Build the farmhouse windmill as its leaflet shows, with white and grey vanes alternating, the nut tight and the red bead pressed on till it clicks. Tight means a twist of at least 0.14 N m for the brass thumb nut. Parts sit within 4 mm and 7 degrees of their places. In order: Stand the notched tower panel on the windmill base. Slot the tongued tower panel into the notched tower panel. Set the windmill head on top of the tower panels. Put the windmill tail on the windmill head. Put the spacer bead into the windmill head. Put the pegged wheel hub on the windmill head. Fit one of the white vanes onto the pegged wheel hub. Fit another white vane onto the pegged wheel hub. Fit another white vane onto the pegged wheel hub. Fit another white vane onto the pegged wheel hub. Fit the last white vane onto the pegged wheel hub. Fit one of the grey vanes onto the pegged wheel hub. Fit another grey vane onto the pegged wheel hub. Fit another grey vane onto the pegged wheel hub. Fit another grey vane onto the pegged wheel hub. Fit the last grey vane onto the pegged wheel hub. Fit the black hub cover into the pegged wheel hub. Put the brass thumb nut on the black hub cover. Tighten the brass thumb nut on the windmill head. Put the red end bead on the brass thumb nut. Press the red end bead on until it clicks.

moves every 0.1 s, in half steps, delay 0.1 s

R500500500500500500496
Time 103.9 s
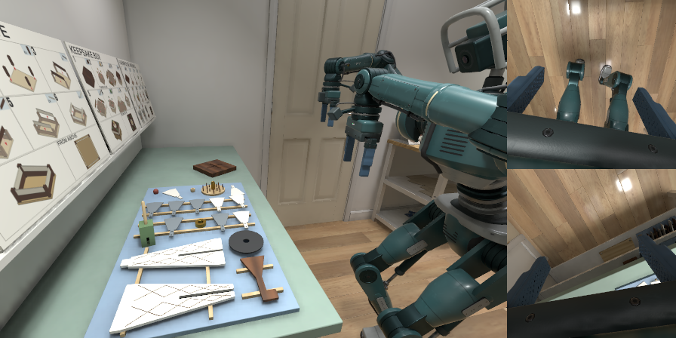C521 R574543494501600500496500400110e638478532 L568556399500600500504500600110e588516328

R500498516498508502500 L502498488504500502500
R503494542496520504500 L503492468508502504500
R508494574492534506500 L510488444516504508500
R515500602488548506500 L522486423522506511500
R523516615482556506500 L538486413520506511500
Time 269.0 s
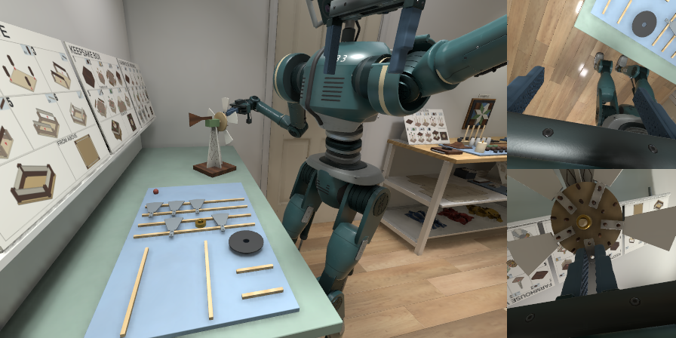C521 R462543550435523428574501433010e555556548 L538500349500600500452500588110e605473327

R492500492
R496498494
R496500496
R496500496
R496500496
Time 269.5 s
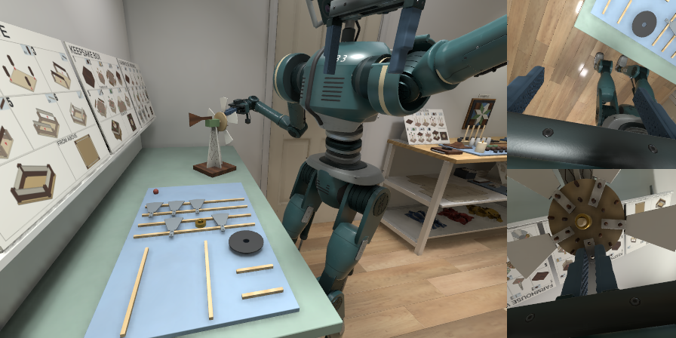C521 R461542548434523428574500432010e554556547 L538500349500600500452500588110e605473327

R496500496
hold
R498500498
hold
hold
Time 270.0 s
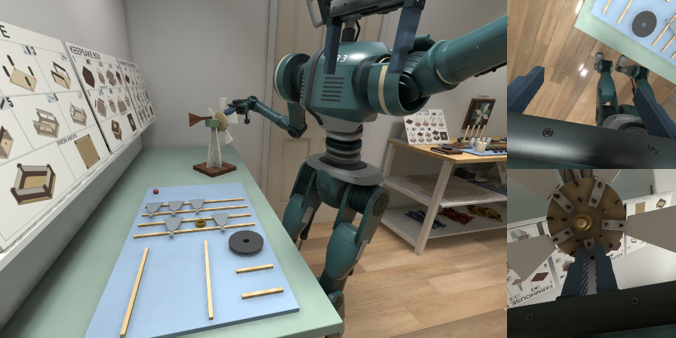C521 R460543547434523428574500432010e554556547 L538500349500600500452500588110e605473327

hold
R498500496
R494500494e502496504
R492500492
R494500492
hold
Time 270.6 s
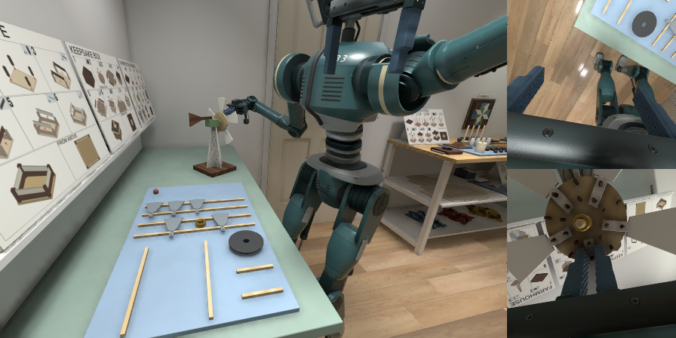C521 R458543546434523428574500433010e554556548 L538500349500600500452500588110e605473327

R498500500500500500510
R500500500500500500507
hold
hold
R502500502
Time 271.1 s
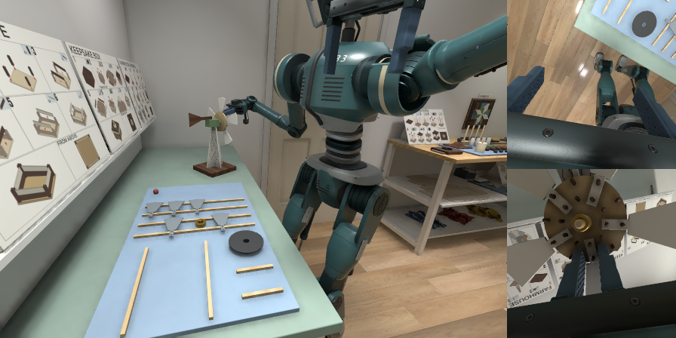C521 R458542545434523428574500433017e554556548 L538500349500600500452500588110e605473327

R506500508
R514500516500500500505
R525502523500500498500
R537508523498496492500
R560524492487488474500
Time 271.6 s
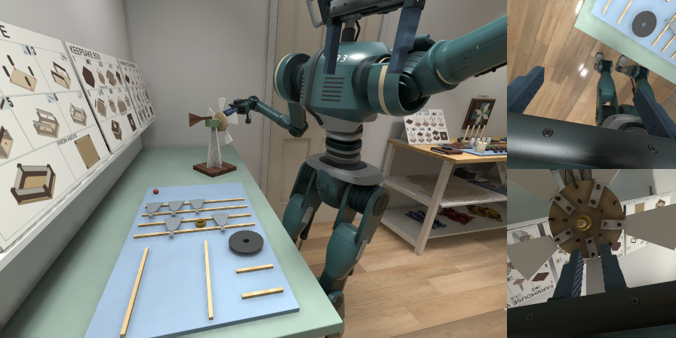C521 R461543548435524428574499433022e555555548 L538500349500600500452500588110e605473327

R579542456479482453500
R588548434474478441500
R588546426474478439500
R584544422472480439500e554470493
R582540416472482437500
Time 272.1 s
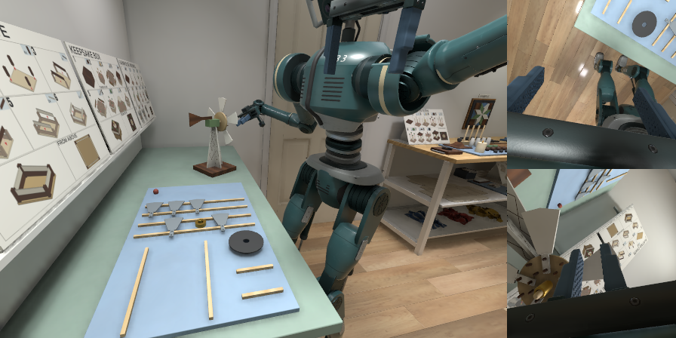C521 R483553536461533414572453449022e567550547 L538500349500600500452500588110e605473327

R576534408472482437500
R569530402472482437500
R559526394474480437500
R551520387476480437500
R539514381478480439500
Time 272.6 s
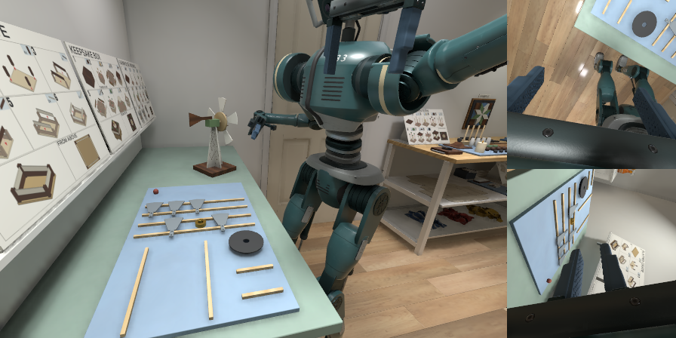C521 R502562511493524403537410475022e578545545 L538500349500600500452500588110e605473327

R531510377482480440500
R519506375489480444500
R511502372491478446500
R505496374495478450500
R501494376499476454500
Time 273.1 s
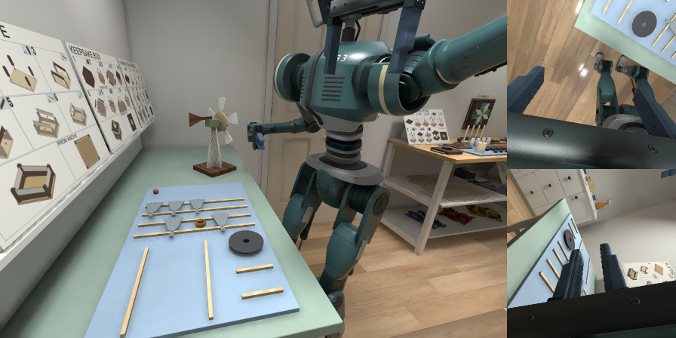C521 R509564478520508402489401489022e572548545 L538500349500600500452500588110e605473327

R495490376503476458500
R491488376509476460500
R489486378515476464500
R485486380519476467500
R481486380525476469500
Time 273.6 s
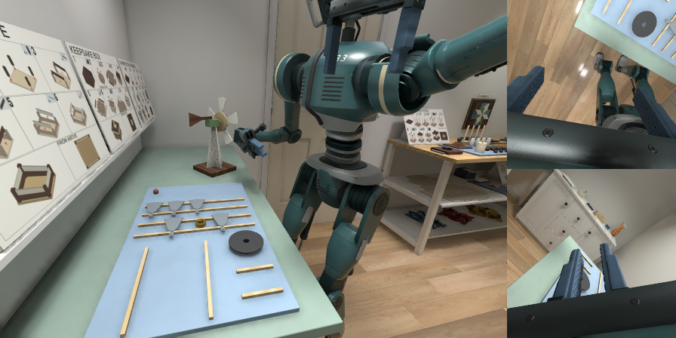C521 R508561449541503409459411478022e547562542 L538500349500600500452500588110e605473327

R477486381531478471500e366538416
R473488383539480475500e363524400
R465490385547484481500e363502392
R451496395558490486500e363478392
R440502410566498492500
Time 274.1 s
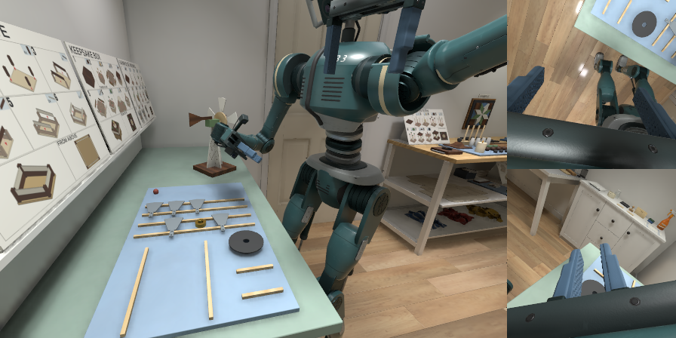C521 R501558415562521424447439441022e511570518 L538500349500600500452500588110e605473327

R424508430568508498500
R411510452568516502500
R399510477566526506500
R390506497562532512500
R382502519556538514500
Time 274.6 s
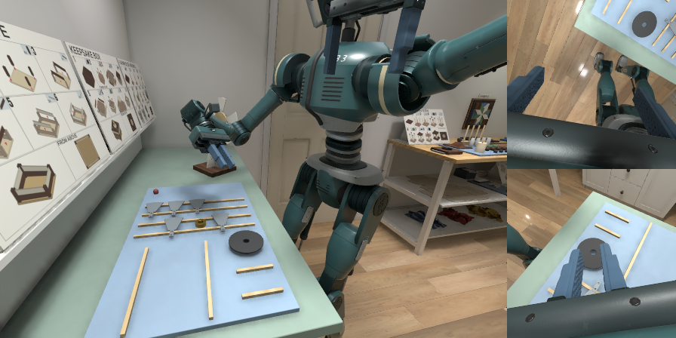C521 R479561401553562443438483424022e483556496 L538500349500600500452500588110e605473327

R379496537552544517500
R381488553548546517500
R386482563542546517500
R392476573536548515500
R402474579532546513500
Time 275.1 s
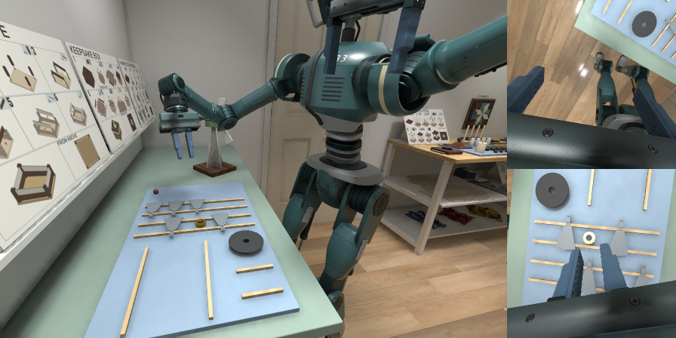C521 R448558413522590462413501451022e469539494 L538500349500600500452500588110e605473327

R424476568526538511500
R447482551518526510500
R475490527508514506500
R492496508
R500500500
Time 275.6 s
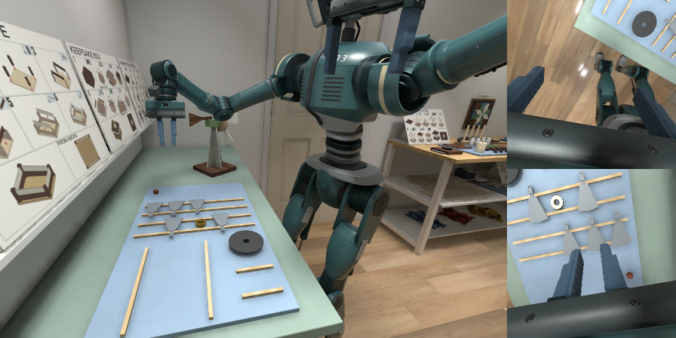C521 R432553426506596474403500475022e465531498 L538500349500600500452500588110e605473327

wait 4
R500500498
hold
R500500498
hold
hold
R500504500 L500504500
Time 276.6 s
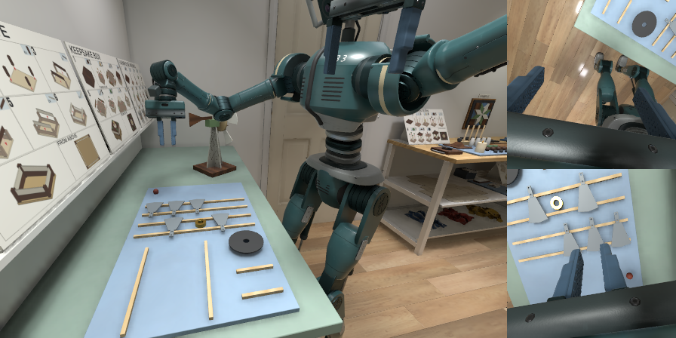C521 R432554426506596474403500475022e465531498 L538500349500600500452500588110e605473327

R500514500e498512500 L500514500e500514500
R500528500e498526500 L500528500e500530500
R500540500e500540500 L500540500e500540500
R500550500e502544500 L500550500e502546498
R500550500e502544500 L500550500e502546498
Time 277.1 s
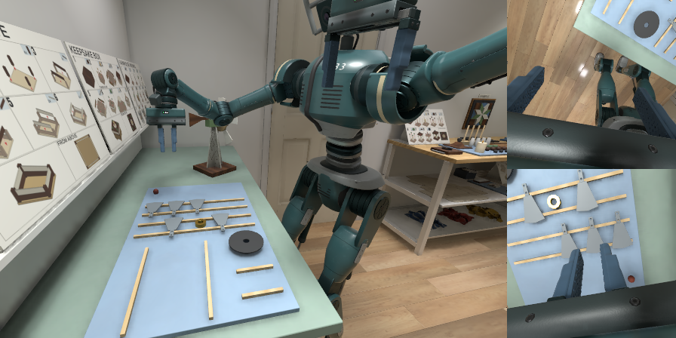C521 R432561426506596474403500475022e465536498 L538507349500600500452500588110e605478326

R500544500e500540500 L500544500e500542500
R500540500e500540500 L500540500e500540500
R500538500e500538500 L500538500e500538500
R500536500e500538498 L500536500e500536500
R500536500e500536498 L500536500e500536500
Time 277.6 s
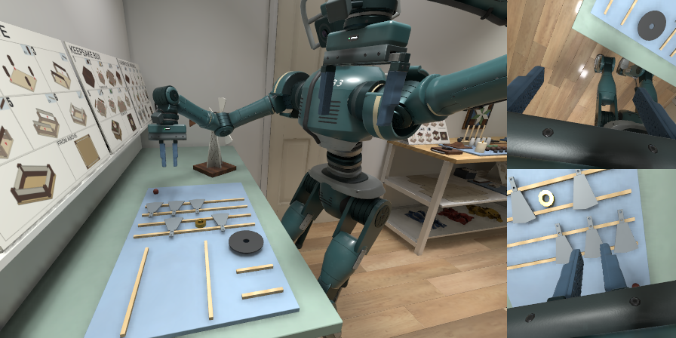C521 R432572426506596474403500475022e465547499 L538519349500600500452500588110e605490326

R500536500e500536500 L500536500e500536500
R500534500e498534500 L500534500e500536500
R500538502e498538500 L500538500e500538500
R500536502e498538498 L500536500e500538500
R500530500e498536498 L500530500e498536502
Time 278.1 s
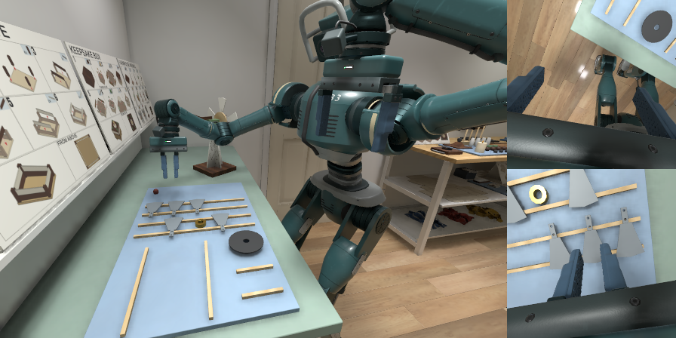C521 R432581426506596474403500475022e465557499 L538528349500600500452500588110e605499326

R500516498e496522496 L500516500e498524502
hold
hold
hold
hold
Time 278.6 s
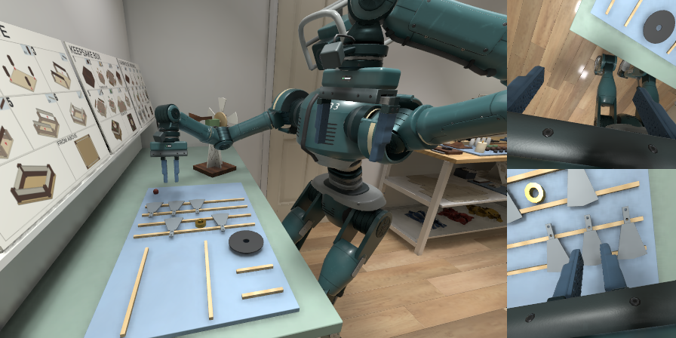C521 R432585426506596474403500475022e464562498 L538532349500600500452500588110e605504327

R498504500
R484514490498500500500
R465528479496498498500
R443544468496498498500
R431556460
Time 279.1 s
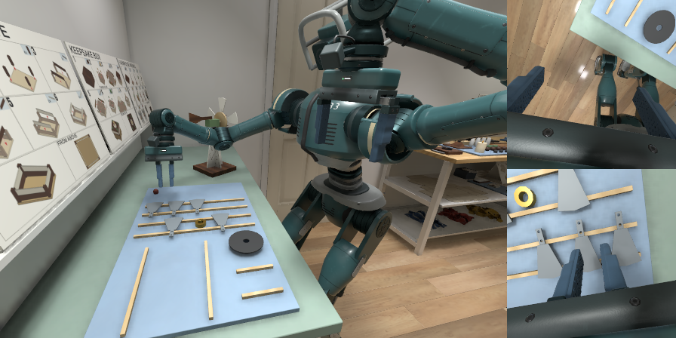C521 R427589423508596473403500474022e464562496 L538532349500600500452500588110e605504327

R447558465502502502500
R473552477506502504500
R492542486
R498530492
R500516496
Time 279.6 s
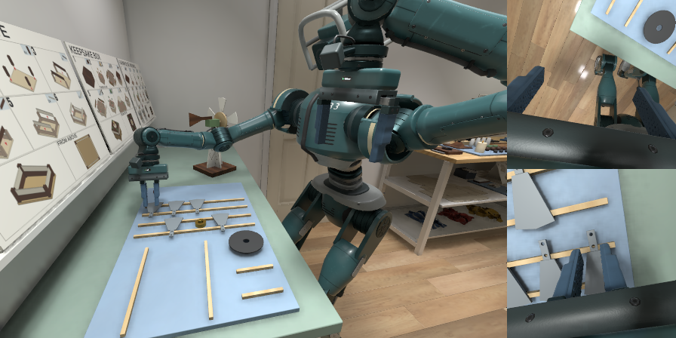C521 R418603416507597475403500475022e465560484 L538532349500600500452500588110e605505327

hold
hold
hold
R500510498500502500500
R500518494502504500500
R500522492
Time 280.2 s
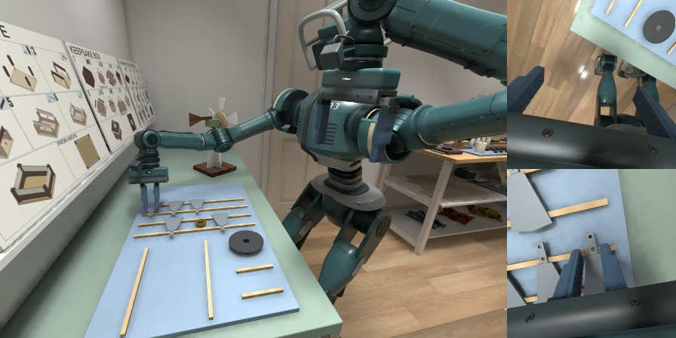C521 R418604416506597475403500475022e466561483 L538532349500600500452500588110e605505327

R500520494
R500512498
R500504498500500500478
hold
hold
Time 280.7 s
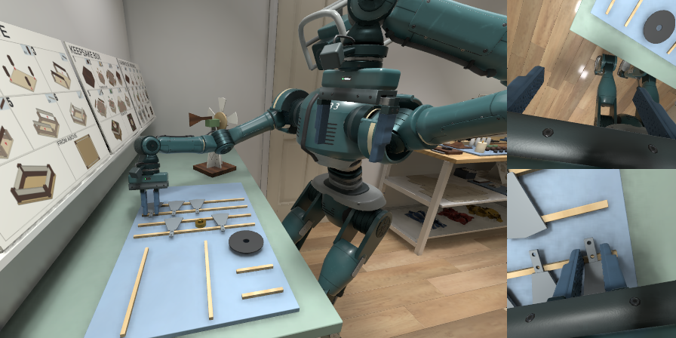C521 R418608414506597476403500477020e466562482 L538532349500600500452500588110e605505327

R500500500
R500498500
R500488500
R500474500496502498500
R502458502476506493500
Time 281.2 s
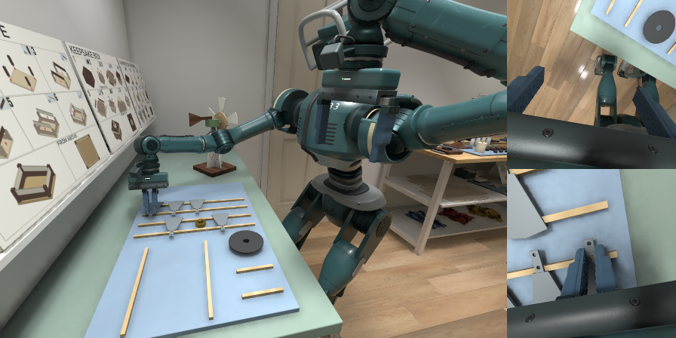C521 R418608414506597476403500477011e466562482 L538532349500600500452500588110e605505327

R506446506454512487500
R518442514440518484500e514550590
R535442519435520482500
R553444531431520480500
R571444544431518480500
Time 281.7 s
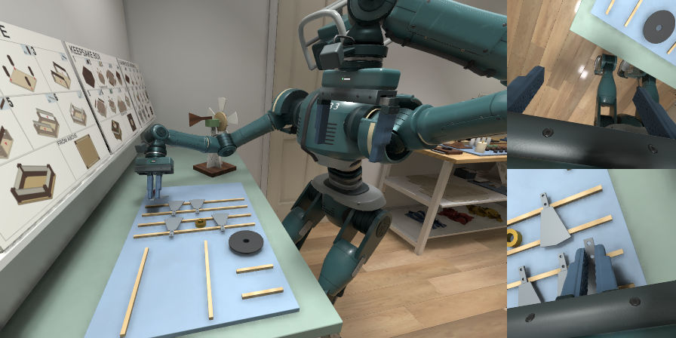C521 R422594416511578439401504488010e469571499 L538532349500600500452500588110e605505327

R588450558435518482500
R598456563440516484500
R602466569446516485500
R602472573454514489500
R602476577460512493500e654544554
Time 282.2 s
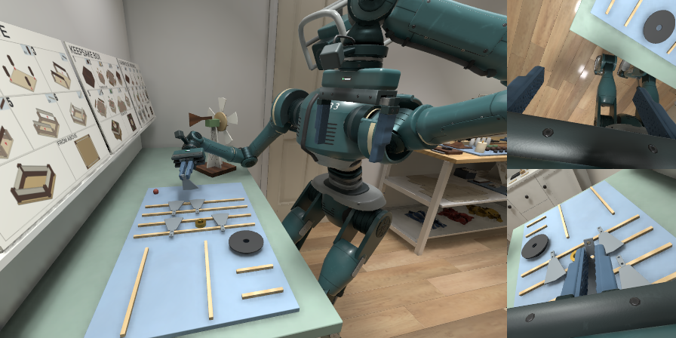C521 R445581432506532405401517500010e496592526 L538532349500600500452500588110e605505327

R598480579464512495500e661532536
R594486584468512495500e667518524
R592488590472514497500e670502511
R589488594474514501500
R583490598476514503500
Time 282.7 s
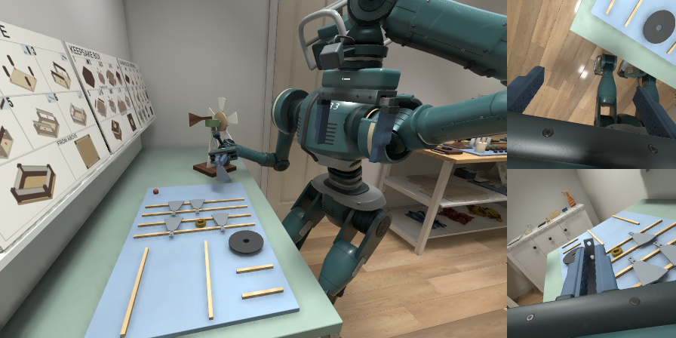C521 R470576454494502400403522506010e539598536 L538532349500600500452500588110e605505326

R577492604480516503500
R571492610482518504500
R561490614484518506500e603458465
R549490621488520508500e577464468
R533490625490522510500e547480473
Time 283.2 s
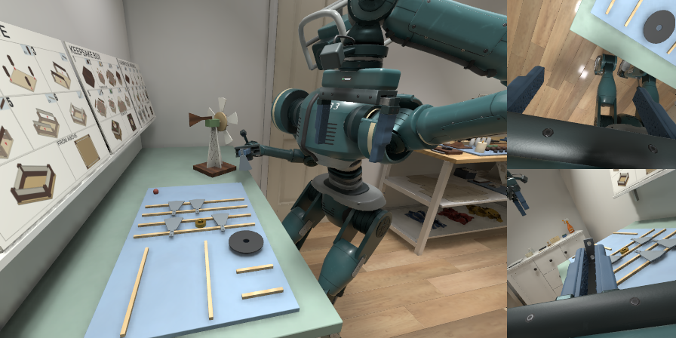C521 R489573483478484404404521518010e575588532 L538532349500600500452500588110e605504326

R520490632492524512500e519500473
R504488634494526512500e498506492
R488486632498528514500
R469484631500528514500
R453482627500530514500
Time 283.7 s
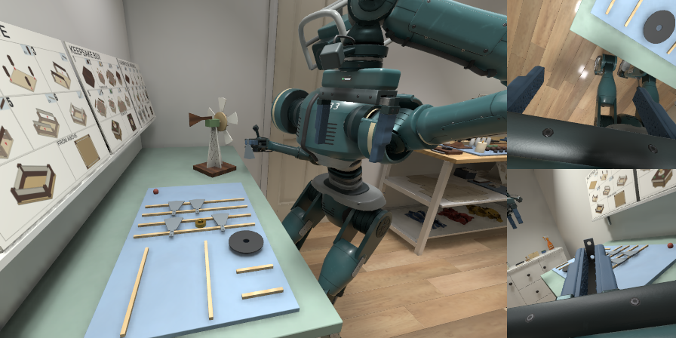C521 R492569517460477411408512538010e580586530 L538532349500600500452500588110e605504326

R439480622502530514500e433524536
R429480618504530516500e417528534
R421480610504528514500e417516542
R415480598504528512500e425504546
R427486548502520508500
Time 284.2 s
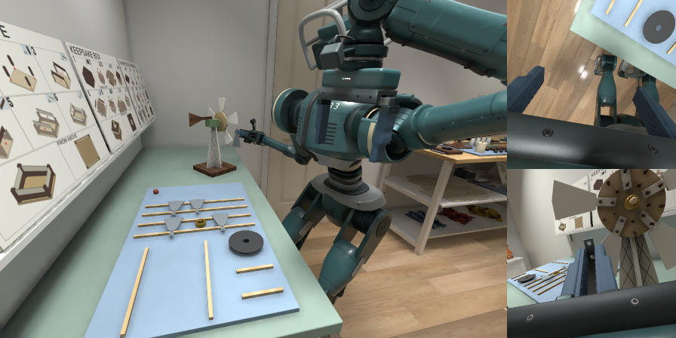C521 R476563548443473423420499560010e562590541 L538532349500600500452500588110e605504326

R444494498
R463498477500504500500
R475500479
R488502488
hold
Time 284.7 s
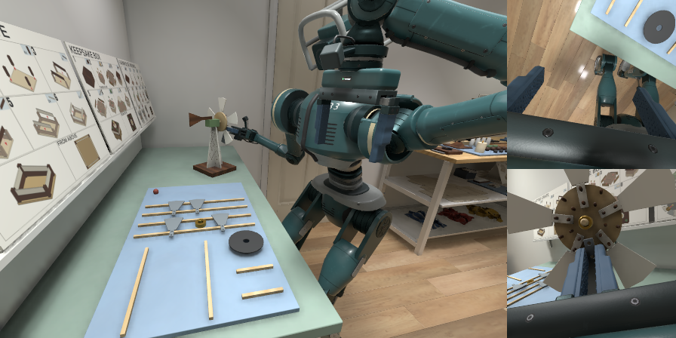C521 R462561550437472428426495567010e554591543 L538532349500600500452500588110e605505327

hold
hold
hold
R500500502
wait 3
R498500498
R496500496500500498500
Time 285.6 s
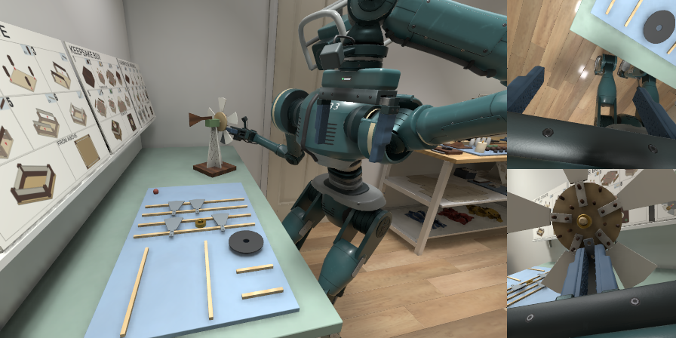C521 R462561550437472428426495567010e554591543 L538532349500600500452500588110e605505327

R494498492498500496500
R494498488496500494500
R494500490
R494500492
R494500494
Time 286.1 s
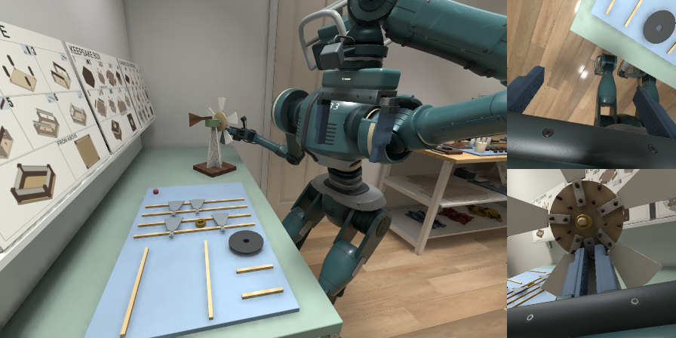C521 R461561548436472428426499567010e554592543 L538532349500600500452500588110e605505327

R496500496
R496500496
R496500496
R496500496
hold
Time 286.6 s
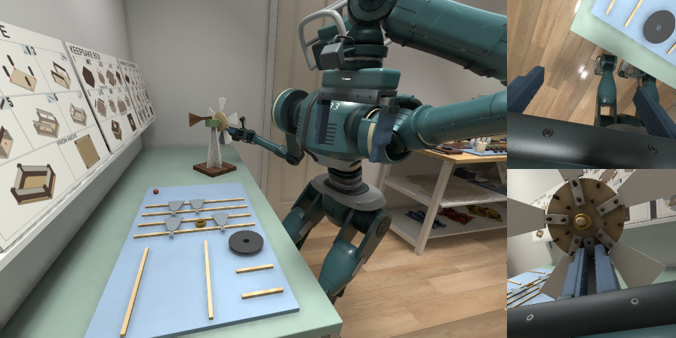C521 R459561547436472428426499567010e554592543 L538532349500600500452500588110e605505327

hold
hold
R498500496
R494500494
R492500492
R494500492
